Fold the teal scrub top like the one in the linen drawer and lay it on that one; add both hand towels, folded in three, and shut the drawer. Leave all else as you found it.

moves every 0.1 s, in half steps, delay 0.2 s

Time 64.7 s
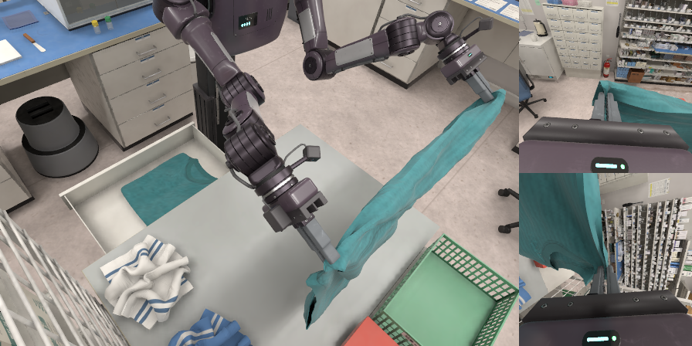C552 R541623304562542434529409469005e502638423 L653623411563542434428501431004e563654485

Re461516479
Re459514475
Re455510474
Re453506473
Re450502471
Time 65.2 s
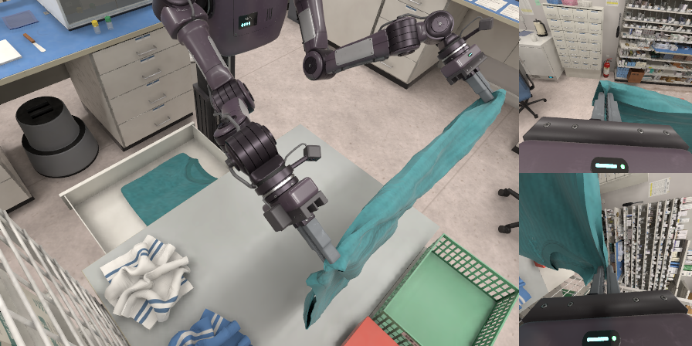C552 R541623304562542434529409469005e492643418 L653623411563542434427501431004e563654485

R500496504e448498470
Re446494469
Re443490470
Re442484469
Re441480471
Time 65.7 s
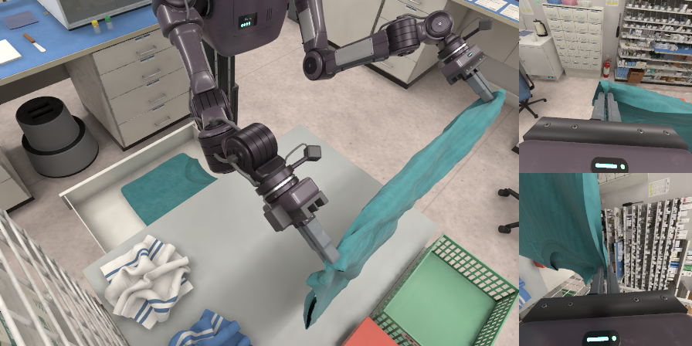C552 R541622304562542434529409469005e478643411 L653623411563542434428501431004e563654485

Re443476472
R506502496e460474476 L506504496e504496497
R515512487e487476485 L518512486e509496500
R525520481 L526524479e511496501
R528526476 L528530478e510498503
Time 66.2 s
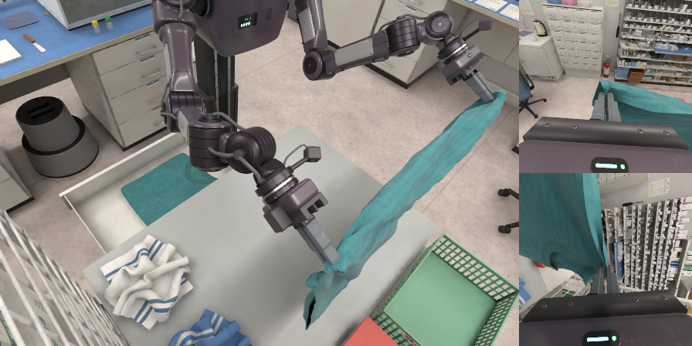C552 R542624303562542434529409469005e466638404 L654623409563542435428501431004e564654485

R522528482 L521532484e510502507
R510526494 L510528494e508508511
R496524509500500500500 L496524507500500500500e503512512
R486520520 L487520518e495514511
R478516527502500501500 L478518527501500503500e487518514
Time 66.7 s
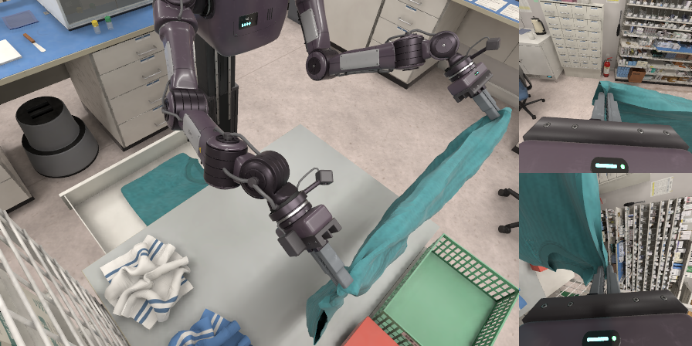C552 R547632297562543434529409469005e467638404 L660632404563542435428501431004e565657488

R473518533 L473520533
R469520536501500503500 L471522537504500502500
R467522540501500503500 L468524538
R470524539504500502500 L468524538503500504500
R472526535504500502500 L471528537
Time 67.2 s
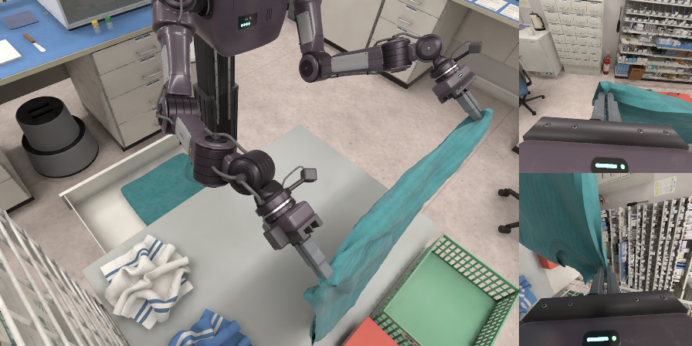C552 R540638305561544435530410468005e460647409 L653638411562544435427501431004e560664495

R472530535503500504500 L473532536503500504500
R470532534505500504500 L472534535505500504500e496524540
R470534534505500504500 L472536535505498504500e500524545
R471536537505500504500 L471538537505500504500
R470538539505500504500 L468538538505500504500
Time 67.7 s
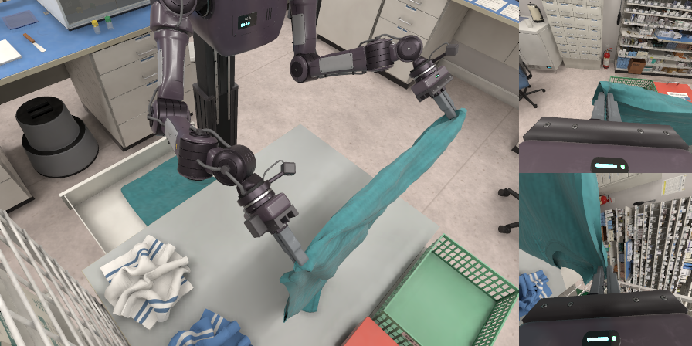C552 R531647314560548436533413464005e453655415 L644647420560549437427500431004e555671505

R468538538505500504500e481524526 L468540538505500504500
R466542537505500504500e481524529 L468542538505500504500
R468544538505500504500 L468544538505500504500
R468544538505500504500 L470546539505498504500e476516549
R467548540505500504500 L467550540505498504500e479514557
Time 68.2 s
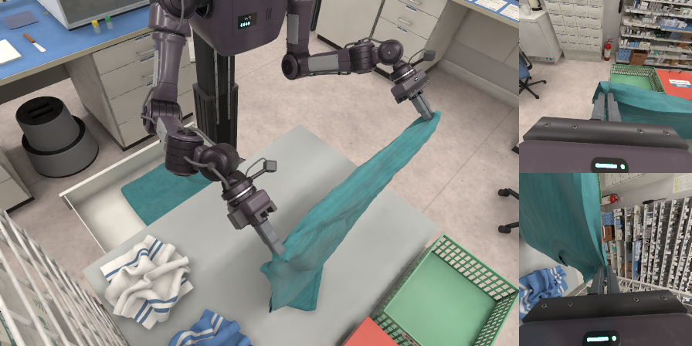C552 R523659323558554438536416461005e446662423 L635658430558554439427500432004e546676516

R466550541505500504500 L466552541505500504500e466510550
R465550543505500504500 L465552543505500504500
R464552542505500504500 L465552543505500503500e462504550
R465554541505500504500 L464554542505500503500e466502557
R470544534 L472546535503500504500e468498542
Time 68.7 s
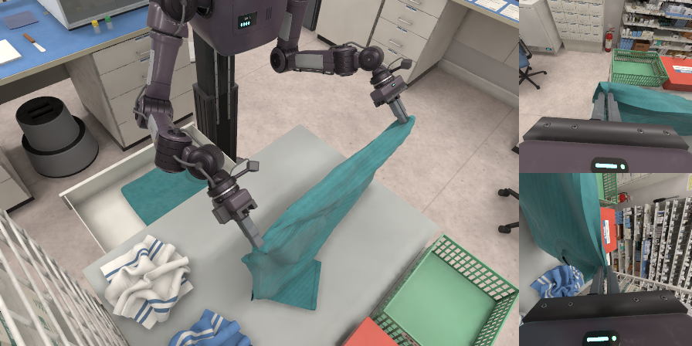C552 R513673334555559441540419457005e436667434 L625672440556559441427500431004e536678531

R481532526502500501500 L481534526501500503500
R490516515502500501500 L490518515
R497506505
L503500504
hold
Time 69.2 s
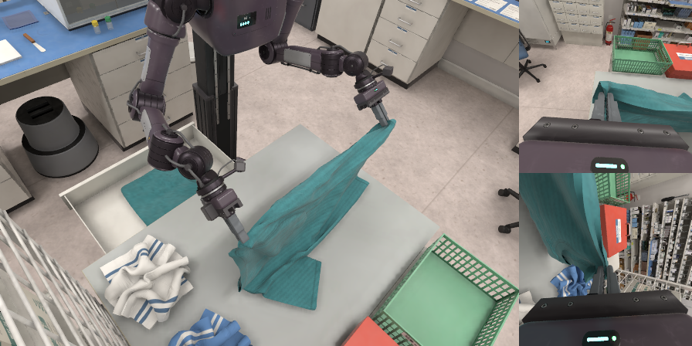C552 R507682340554561442541421455005e432669441 L619682447554561442427500431004e529678538

R500496504
hold
hold
R498496504
hold
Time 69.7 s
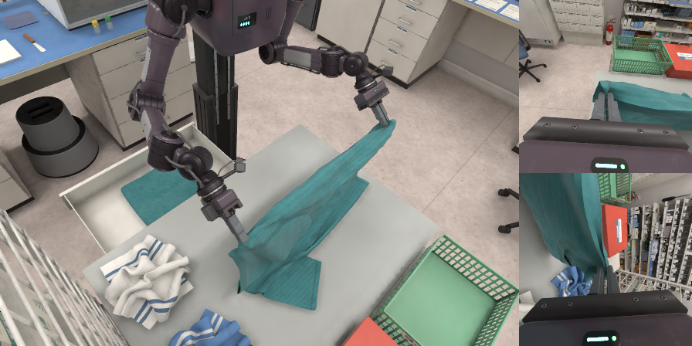C552 R507682340554561442542421455005e432669441 L619682447554561443427500431004e529678538

R501496503
hold
hold
hold
hold
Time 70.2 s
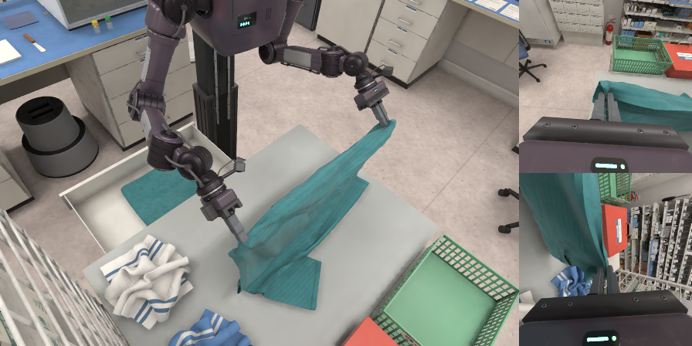C552 R507682340554561443542421455005e432669440 L620682447554561443427500431004e529678538

hold
hold
hold
hold
hold
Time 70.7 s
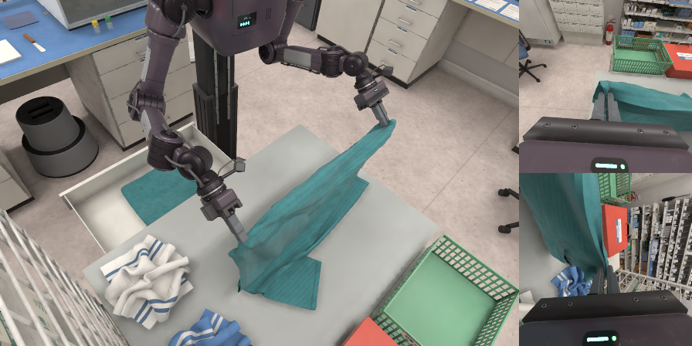C552 R507682340554561443542421455005e432669440 L620682447554561443427500431004e529678538

hold
hold
hold
R497498505 L498500504
R492506512501500503500 L492508512502500501500e511502519
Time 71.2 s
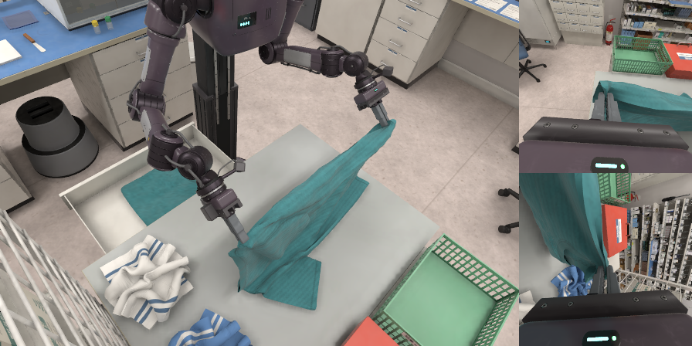C552 R507682340554561443542421455005e432669440 L620682447554561443427500431004e529678538

R483518521 L485520522503500504500e510500538
R475528532501500503500 L475530532503500504500
R468536538503500504500 L468538538503500504500
R465540539504500502500 L465540541505500504500
R465542539505500503500e482506540 L465542539505498504500
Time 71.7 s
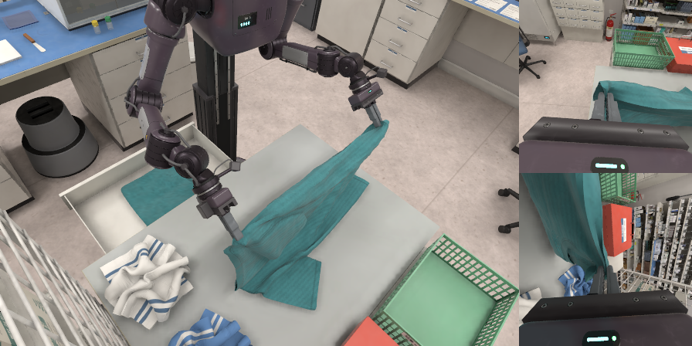C552 R502688346553563444544423454005e427670447 L614688453553564444427500432004e526676547

R468540538505500504500e485506539 L468542538505498504500
R470542539505500504500 L470544539505500504500
R468542538503500504500 L470544539505500504500e491482551
R467542540503500504500 L467542540505500504500e501482556
R467542540505500504500 L468544542505500504500
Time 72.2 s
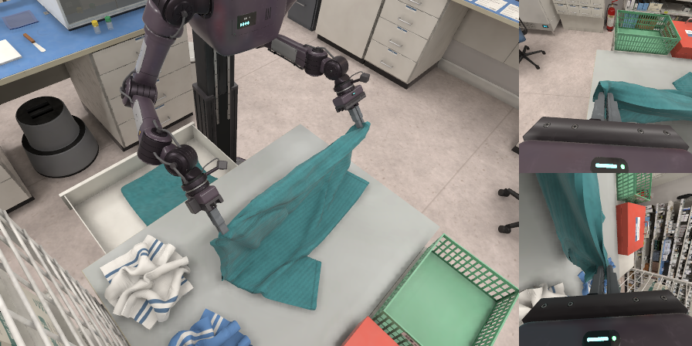C552 R492701356551567446546426451005e421671459 L605700462550568447427500431004e518671559

R466544537506500505500 L467546540505500504500
R466548537505500504500 L466548537506500505500
R466550537505500504500 L466550537506500505500
R467550540505500504500 L467550540505500504500
R467548540505500504500 L466552541505500504500
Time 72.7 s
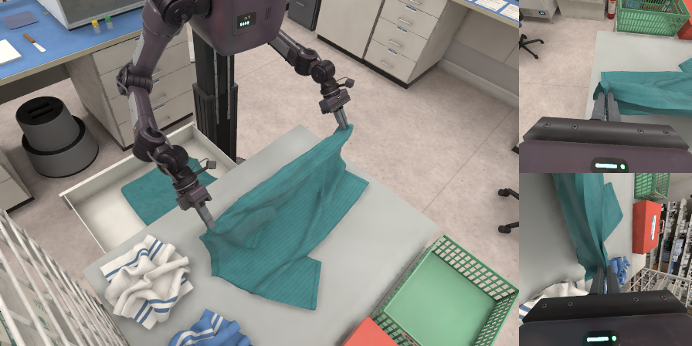C552 R483714366548572450549430448005e416669469 L595714472547573451427500431004e513665569

R466550541505500507500 L468552542506498505500
R465550539504500506500e495494533 L467550540505500504500
R468550538505500504500e498494532 L467550540505500504500
R468548538505502504500e496492527 L467550540505500504500
R468548538506500505500e492490525 L468550538506500505500
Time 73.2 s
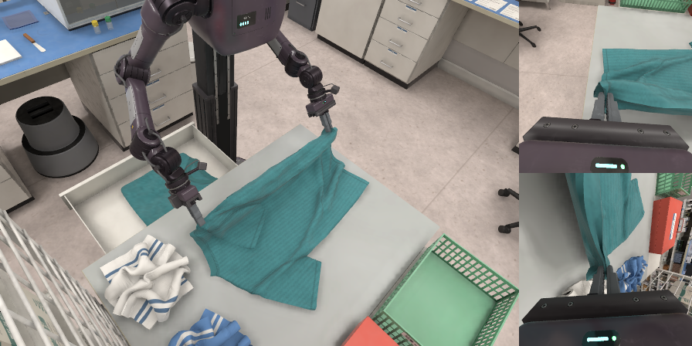C552 R473728376545576453552435445005e414667479 L586728483543577454427500431004e508659575

R468546538505500504500 L468548538506500505500
R469544536505500504500 L469544536505498504500
R469540536506500505500 L470542539505498504500
R469538536506500505500 L471538537505500504500
R472534535505500504500 L472536535506500505500
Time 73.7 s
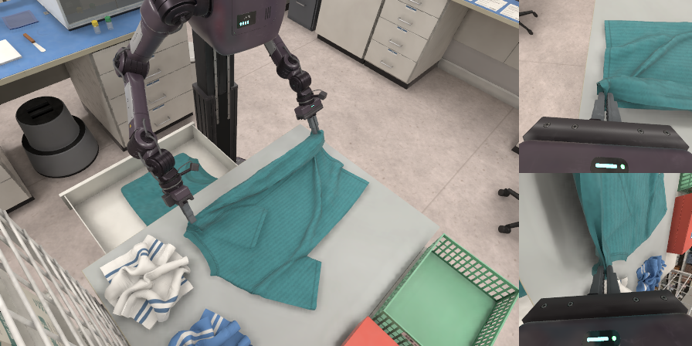C552 R464741386541581457555441441005e412664484 L577741492540581458428500431004e506654579

R473532533505500504500 L473532533506500505500
R474528530505500504500 L473528532505500504500
R474524530503500504500 L473526532505500504500
R474520530501500503500 L477522529
R477518529501500503500e502496519 L477520529504500502500
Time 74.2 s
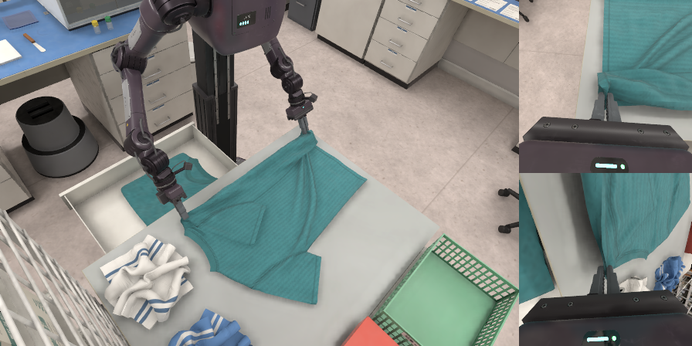C552 R456750394538584460557445439005e410662488 L569750501536585462427500431004e504651581

R479516525 L478516527504500502500
R484510519502500501500 L484512519
R489506513 L489508513501500503500
R495502506 L494504508
hold
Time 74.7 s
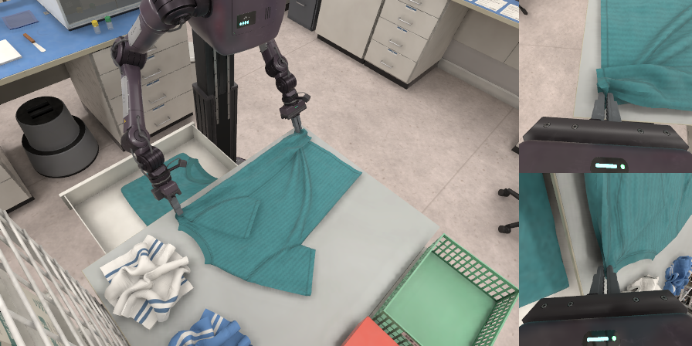C552 R451754400537584461558446439005e409660492 L564754506535586463427500431004e503649582

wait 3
L502500501
R503502499 L503502499
R504502497 L503502499
hold
hold
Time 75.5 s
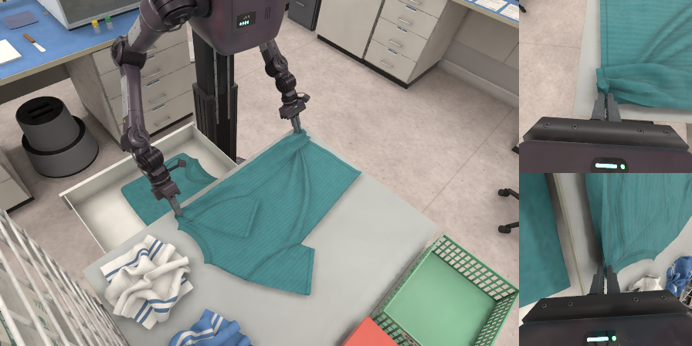C552 R451754400537584461558446439005e409660491 L563754506535586464427500431004e503649582

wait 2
R499496502500500500521 L506500505500500500530
L509500509
R502496501 L507500508
L505500504
hold
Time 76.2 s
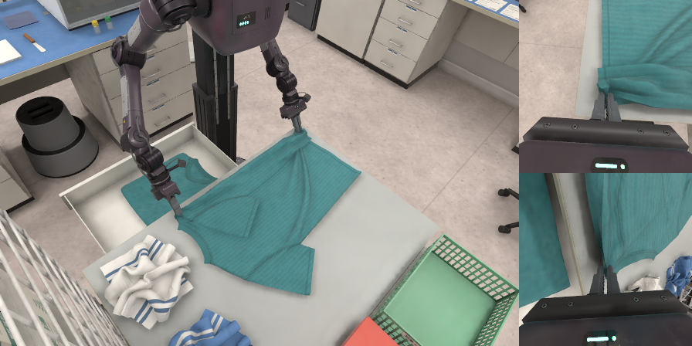C552 R451754400537584461558446438005e409660492 L565754507534586463427500431008e504649583

hold
hold
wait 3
R495494506 L497496505500500500503
R490490511499500502503 L494488513500500500505
R488480516 L491478518
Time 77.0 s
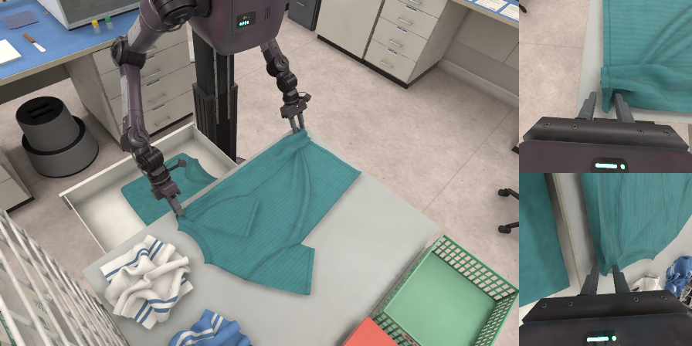C552 R451753400537584461558446438026e409660492 L565754508535586464427500431034e504648583

R488470516500500500509 L491470518500500500509
R492464512505500503500 L496462513503500504500
R496460507509500509513 L500456509507500508505
R501450503514500513500 L505450504513500511500
R505442498519500516504 L506444501515500514500
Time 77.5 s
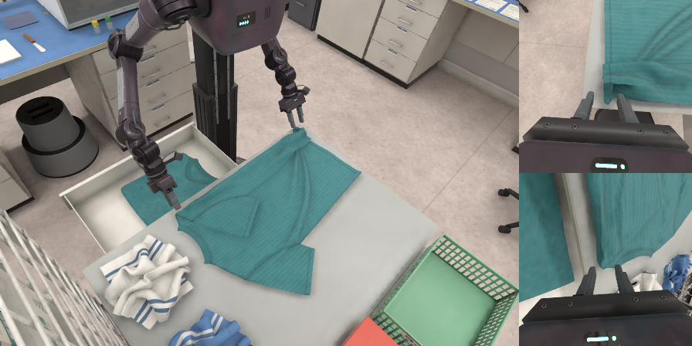C552 R448746403535586463559449437042e405655495 L562746512533588465427500431048e501641587

R504448495517500515500 L507450499514500513500e491496496
R504462495513500511500 L507464499509500509500
R503480499506500505500 L504482500
R502492501e504504497 L504494502502500501503
hold
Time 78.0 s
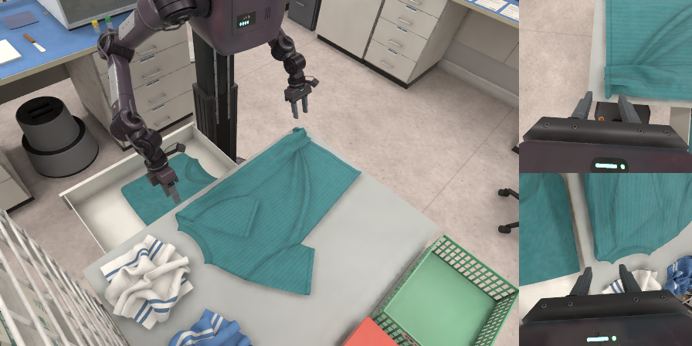C552 R448734402524594475564465432050e401654488 L564733511524594475427500432048e500640587

hold
hold
hold
hold
hold
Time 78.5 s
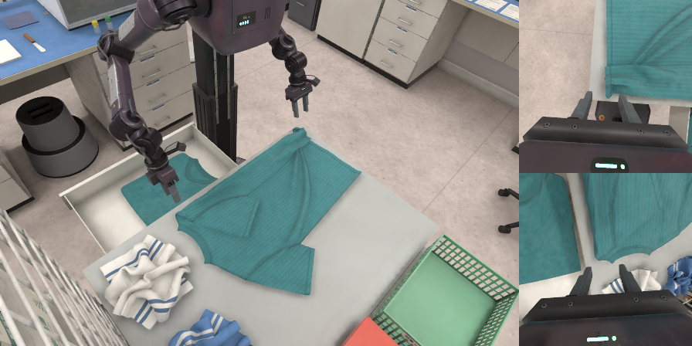C552 R448734403524594475564466432050e402655488 L564733512524594475427500432051e500640587

R521492493498498504500 L512494490502506501500
R545486482499494506500 L524488478504516502500
R566480470498492508500 L534482468506524501500
R579476461497490510500 L541478458508530502500
R586474457498488513500e533538414 L544476455508532502500
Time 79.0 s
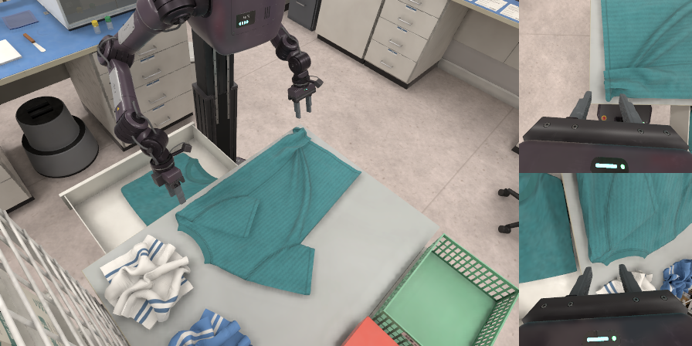C552 R457731399521594475568467434050e403658481 L568731507521595476420502440051e505646586

R577476460498488513500e543536416 L542478460508530502500
R547484476e529522450 L525486477504518502500e520538472
R513494495499498502500 Le538514514
R499496506 Le550502534
Le553500533
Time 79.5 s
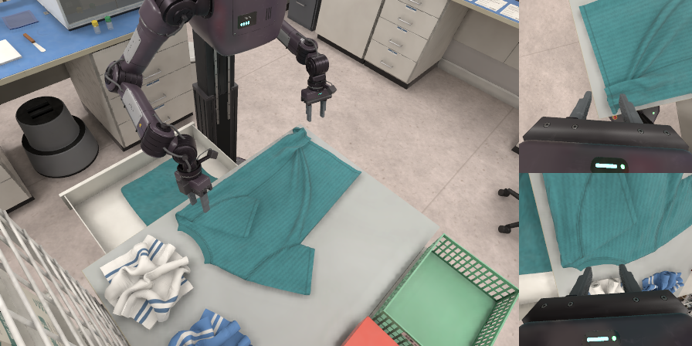C552 R472727390515596475575472440050e410665465 L576726498515596477410504458051e513657581

L501500503500500500500e557500530
Le562498528
Le565494527
L497500501e567492526
Le571490524
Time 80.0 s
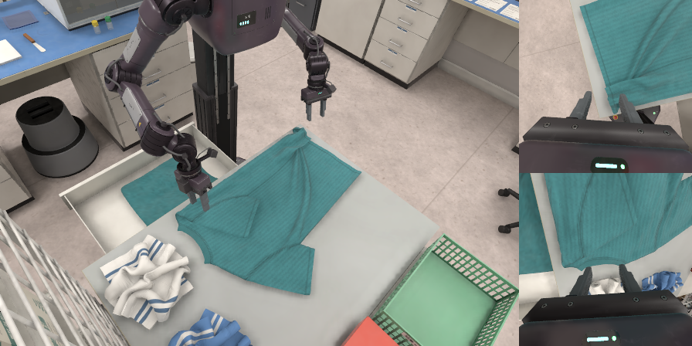C552 R472726391516595475575472440050e410664465 L576726499515596477410504457051e530656590

Le573488518
Le578486514
Le581482511
Le583478507
Le584474501
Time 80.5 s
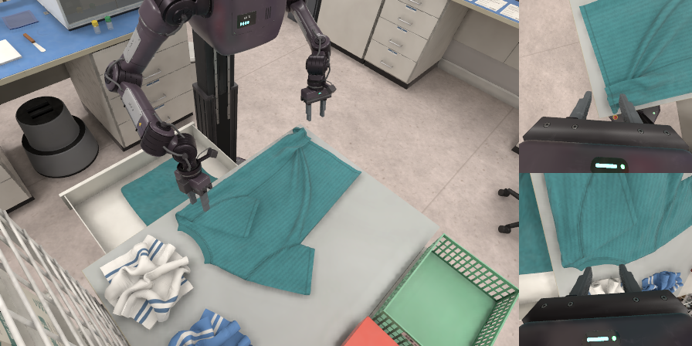C552 R472726391516595475575472440050e410665465 L576726499515596477410504457051e552652595

Le582472496
Le582470491
Le580468486
Le577466480
Le571466477
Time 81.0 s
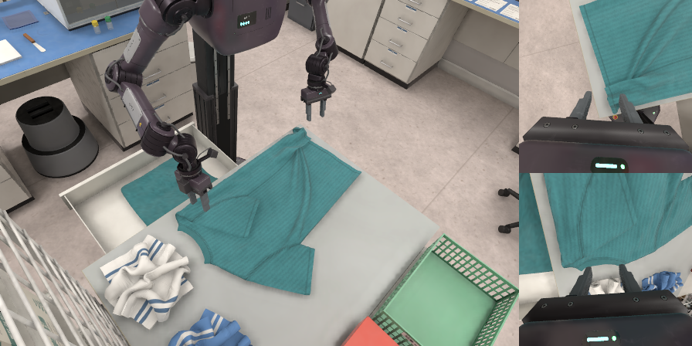C552 R472726391516595475575472440050e410665465 L576726499515596477410504457051e575644594

L499500502e564468474
R520492490499496502500 L510494489502508501500e543492472
R555482474498492508500 L527484471505522503500e518530464
R579476461499490511500 L539478461508530502500e517544451
R586474457499488511500e575516401 L543474457508532502497e522540442
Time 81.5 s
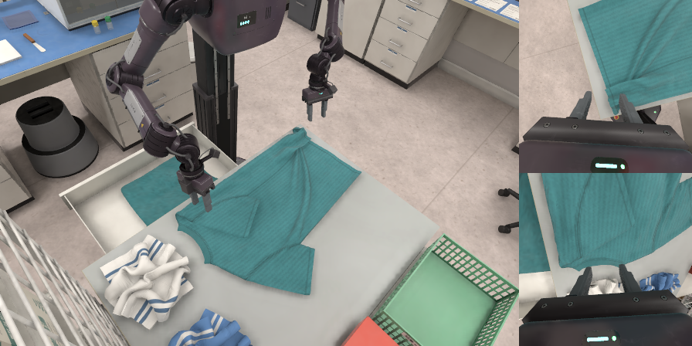C552 R478725388514596475578473443050e415667459 L579725496513597478407504464051e589641586

R582474460497488510500e561490394 L542474460508530502500e521534439
R572474466497490510500e535456379 L534476468508528502500e526520442
R566474470497490510500e525432367 L530478470508528502500e535504442
R562476468497490510500e538422376 L534478468508528502500e542494438
R568476466500490509497e559426393 L537478465508528502500e542490438
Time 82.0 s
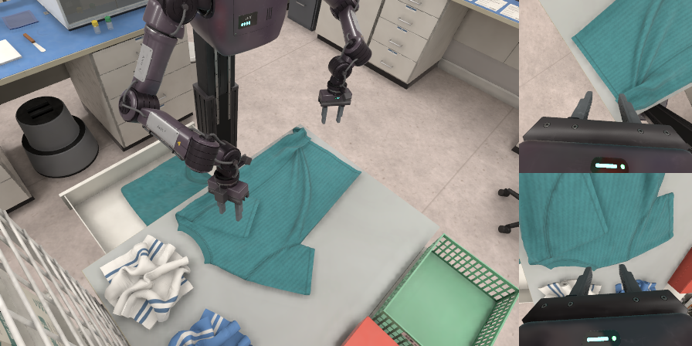C552 R500718377507596474586481452050e429661428 L590718485505598482400504492048e597647571

R577474462500490509497e579430412 L539476461506530501500e542480436
R582472460497488510497e593436428 L540474459506532501500e547462432
R582470460497488512500e602444447 L543474461509532500500e550450431
R582468460497488512500e608452466 L543472461509532500500e545446431
R583470463497488510500e612450477 L543470458506532501500e536446431
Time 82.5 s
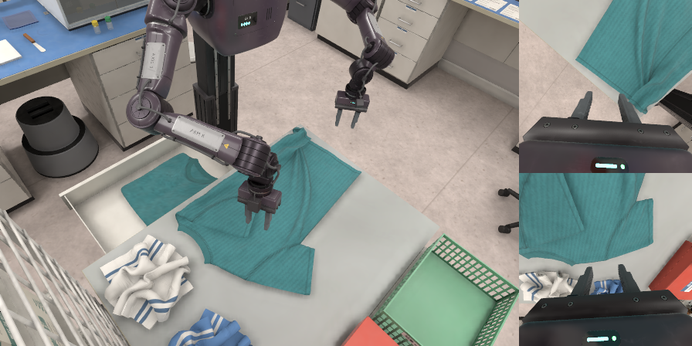C552 R521712366499596473591490461047e451642406 L601712474500599490402502522048e609639554

R581470462497488510500e614448489 L541470458506532501500e530448430
R580470459497488512500 L542472460508530502500e522450428
R579472461497488510500 L542472460508530502500e515450427
R567476468498490508500 L535476466506526501500e509458440
R550480475497492505500 L526480475504520500500e504468451
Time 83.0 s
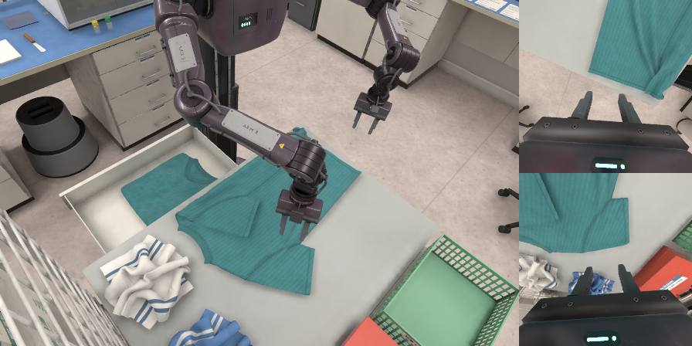C552 R544704355492595470596499472047e482629405 L613705463496600498414497550048e617624536

R541482480496494505500e586468542 L519484480504518500500e501474456
R538482481496494505500e590466553 L519484480503516499500e500476455
R535488484497492505500e576466550 L519484480503514499500e499478457
R527492491499494506500e541482531 L515486483503512499500e498482459
L507492490503508499500
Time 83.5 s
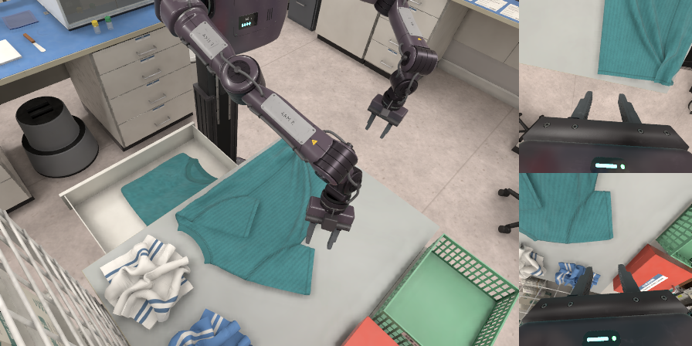C552 R558699347489594467598504478047e505618416 L620701457496600503423495564048e618616526

R494500504
hold
hold
hold
hold
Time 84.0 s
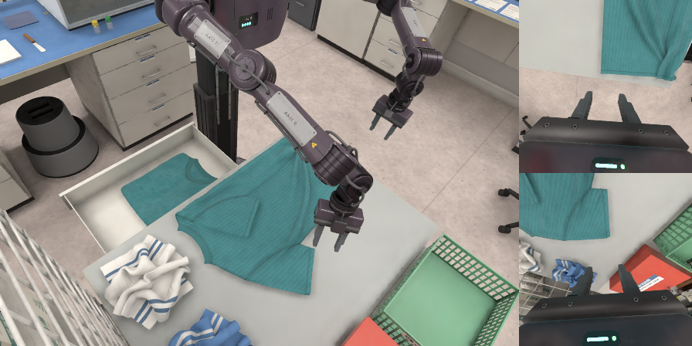C552 R560699346487594467598506479047e506618418 L622700455496600504426494567048e618615524

hold
L493498501
hold
hold
hold
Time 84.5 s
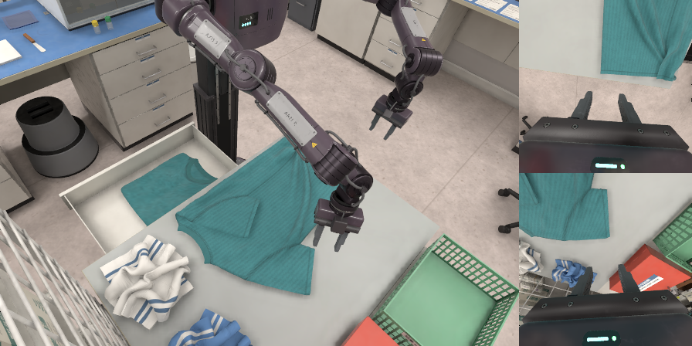C552 R560699346487594467598506479047e506618418 L621700455496600504426494567048e618615524

R492498507
R493504505e500510500 L497506501e498508490
R493514505e500522500 L496516500e498518490
R493526505e500532500 L496526500e498530490
R493534505e498540499 L497536501e497540492
R491544505e497546501 L496546503e497544492
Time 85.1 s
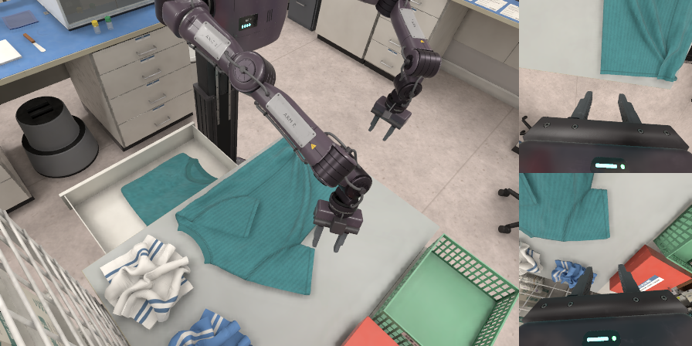C552 R560702347487594467598506479047e506622418 L621703455496600504426494567048e618619523

R491546505e499548502 L496548503e498544490
R493544505e499546502 L497544501e498544490
R493536505e500542500 L496536500e498540490
R493536505e500544500 L496538500e498542490
R493540505e500546500 L497540501e497544492
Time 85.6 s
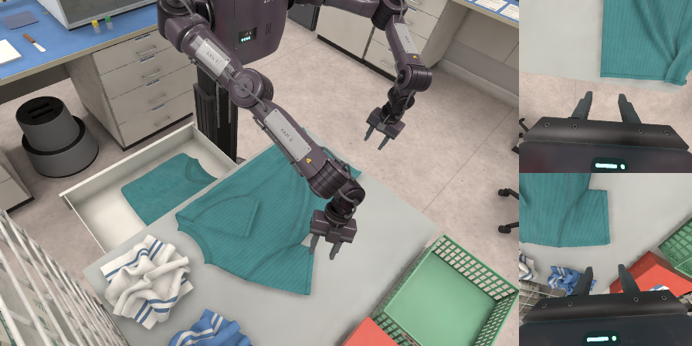C552 R560715346487594467598506479047e506634418 L621716455496600504426494567048e617630523

R492540507e500546500 L497540501e497544492
R493538505e500544500 L497538501e497544492
R493538505e498544499 L497540501e497544492
R493536505e498542499 L497536501e497540492
R491532505e500538500 L496532503e497536492
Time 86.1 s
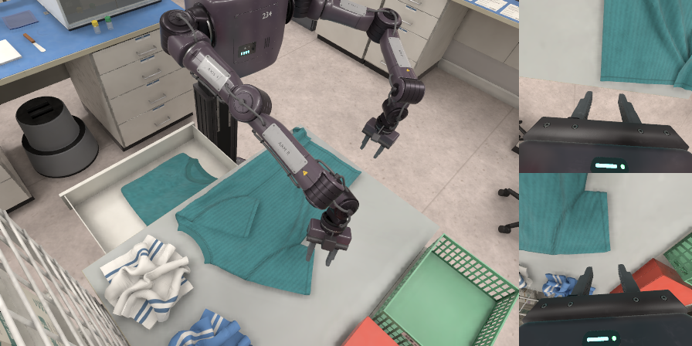C552 R560727347487594467598506479047e506646418 L621727455496600504426494567048e617642523

R491530505e500536500 L496530503e499536493
R493530505e500538500 L497532501e497538492
R493536505e500542500 L497536501e498540490
R494538504e500544500 L497540501e498542490
R493538505e500544500 L496540500e497542492
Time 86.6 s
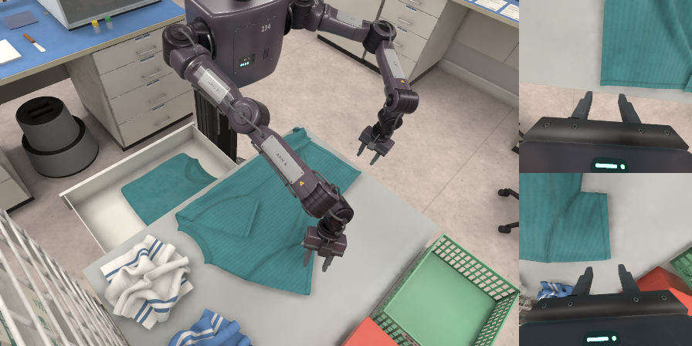C552 R560737347487594467598506479047e506656418 L621737455496600504426494567048e617652523

R493536505e500542500 L496538500e497542492
R493530505e500538500 L497532501e499538493
R493522505e500532500 L497522501e499534493
R493510505e500520500 L497510501
hold
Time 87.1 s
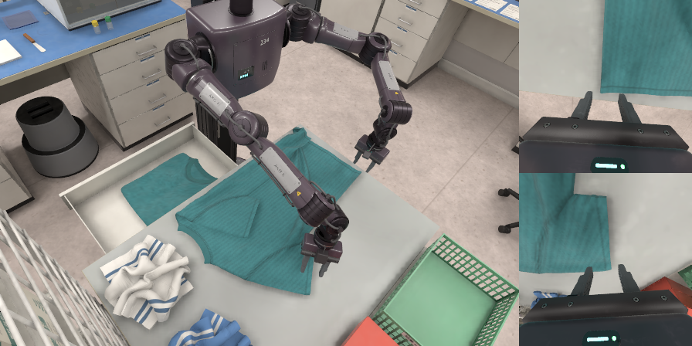C552 R560747347487594467598506479047e506666418 L621748455496600504426494567048e618663523

L497498501
R493498505
hold
hold
R490508502 L494508499
